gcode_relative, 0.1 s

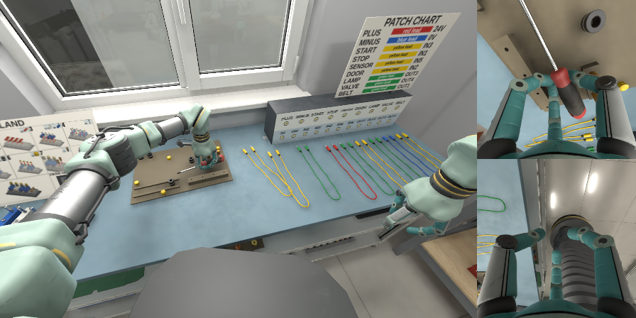R 351 -381 946, 0 0 -100, -99 15 0, 42, tips 0 -29 147, 25 14 147, -25 14 146. L 620 181 811, 0 0 -100, 86 50 0, 16, tips 0 28 146, 11 -7 144, -2 -7 145. Base. Head 5 46. Camera 106 5 1393, 69 6 -72, 8 -100 0

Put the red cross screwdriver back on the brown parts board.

T2 G91 G1 X0.5 Y-0.2 Z-2.8 A0.2 B-0.2 C0.2 S1.8
T2 M100 (index) 0.9 -0.3 0.9
T2 M100 (middle) -1.0 -0.1 1.1
